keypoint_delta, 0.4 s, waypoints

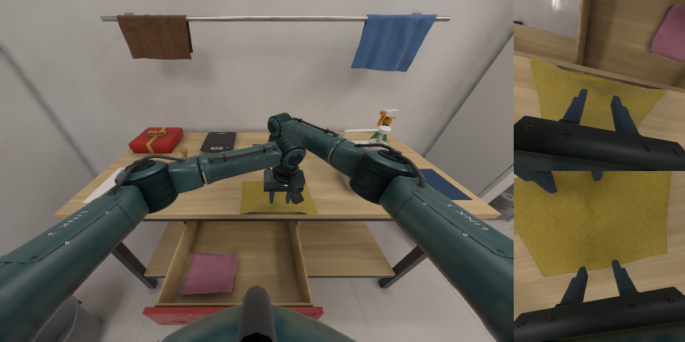R 72 418 509, 0 100 5, -100 0 -1, 42. L 74 417 384, -1 99 17, -100 -1 0, 42. Base. Head 0 38. Camera 1217, 0 62 79, 100 0 0

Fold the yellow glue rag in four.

R500533500497500500497499500 L498530497501501500501500500
